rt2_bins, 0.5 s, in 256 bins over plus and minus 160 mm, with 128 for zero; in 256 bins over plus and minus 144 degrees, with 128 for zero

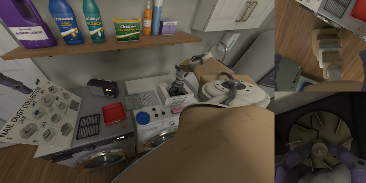R 249 -707 43, 0 0 -100, 82 58 0, 19, tips 0 -19 146, 0 16 146. L 398 95 486, 0 0 -100, 0 -100 0, 126, tips 0 75 146, 0 -74 147. Base. Head -45 44. Camera 74 -62 646, 51 -51 -70, -71 -71 0

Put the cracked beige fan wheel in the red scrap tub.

0 128 128 150 128 128 128 248 128 128 128 128 128 128 128 128 128 128 128 128 0 128 128 128 128 128 128 128 128 128 128 128
